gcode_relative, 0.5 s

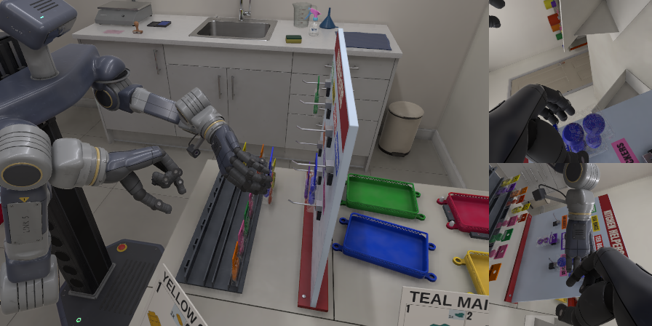R 497 -320 383, 60 0 -80, 30 93 23, 16, tips 15 25 125, 15 68 126, 7 44 74, -10 41 66, -21 39 60. L 646 -182 338, 93 -1 -38, 1 100 0, 54, tips 15 -12 124, 21 -80 125, 4 -80 125, -13 -80 121, -28 -78 109. Base. Camera 705 -726 788, -15 78 -60, 98 18 0

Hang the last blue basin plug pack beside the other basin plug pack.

T1 G91 G1 X0.1 Y0.3 Z0.0 A0.0 B0.0 C0.0 S15.9
T2 G91 G1 X26.4 Y-9.2 Z11.3 A0.0 B0.0 C0.0 S38.5
T2 M100 (thumb) 0.2 -1.9 0.2
T2 M100 (little) 0.1 1.1 0.0
